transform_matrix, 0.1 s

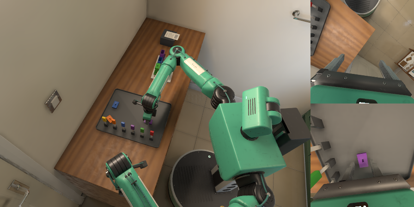R 463 -296 867, -1 0 -100, -33 -95 0, 47. L 618 118 1092, 0 0 -100, 0 100 0, 110. Base. Camera 558 349 2052, -11 -54 -84, -99 11 6
right matrix: 0.945 -0.326 -0.006 0.463 -0.326 -0.945 0.000 -0.296 -0.006 0.002 -1.000 0.867; gripper: 0.047
left matrix: -1.000 0.000 -0.002 0.618 0.000 1.000 0.001 0.118 0.002 0.001 -1.000 1.092; gripper: 0.110
base: 0.000 0.000 0.000

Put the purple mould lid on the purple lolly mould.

right matrix: 0.948 -0.317 0.003 0.461 -0.317 -0.948 0.003 -0.296 0.002 -0.004 -1.000 0.847
left matrix: -1.000 0.000 -0.002 0.617 0.000 1.000 0.001 0.117 0.002 0.001 -1.000 1.092
